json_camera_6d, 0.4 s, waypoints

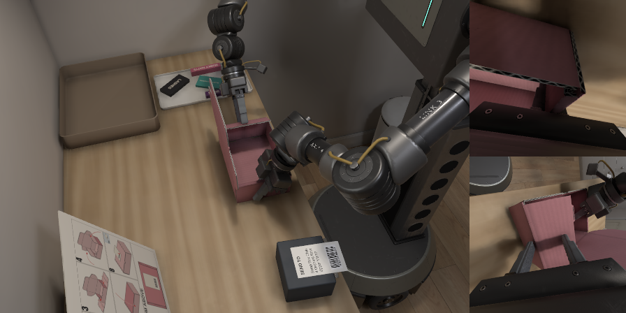R 22 -109 1249, 19 98 11, 15 9 -99, 55. L 61 102 1163, -44 67 60, 24 73 -64, 10. Camera 1770, -3 -65 -76
{"right": {"position": [0.022, -0.109, 1.249], "rotation": [0.971, -0.204, 0.126, 0.146, 0.086, -0.986], "gripper": 0.055}, "left": {"position": [0.061, 0.102, 1.163], "rotation": [0.865, 0.141, 0.482, 0.236, 0.732, -0.639], "gripper": 0.010}}

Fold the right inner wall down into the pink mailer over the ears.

{"right": {"position": [0.016, -0.098, 1.249], "rotation": [0.974, -0.185, 0.130, 0.191, 0.368, -0.910], "gripper": 0.055}, "left": {"position": [0.060, 0.104, 1.166], "rotation": [0.859, 0.150, 0.489, 0.236, 0.732, -0.639], "gripper": 0.009}}
